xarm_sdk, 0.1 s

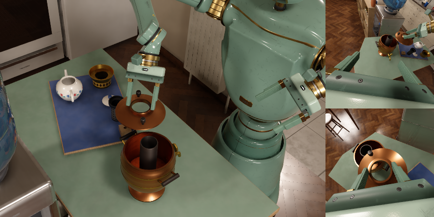R 603 -115 284, 51 35 -79, 56 -83 0, 66. L 442 217 389, 69 -45 -57, -53 -85 2, 110. Base. Camera 1227 534 1147, -53 -48 -70, -71 71 6
right.set_servo_cartesian([603.3, -115.3, 283.8, 179.9, -37.8, 34.3])
right.set_gripper_position(509)
left.set_servo_cartesian([442.0, 217.2, 388.8, 177.7, -55.3, -30.3])
left.set_gripper_position(850)
base.move(0.0, 0.0, 0.0)

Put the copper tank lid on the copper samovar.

right.set_servo_cartesian([601.9, -110.4, 284.5, 180.1, -38.0, 34.4])
right.set_gripper_position(432)
left.set_servo_cartesian([441.8, 216.7, 389.1, 177.8, -55.4, -30.4])
base.move(-0.1, 0.0, 0.0)
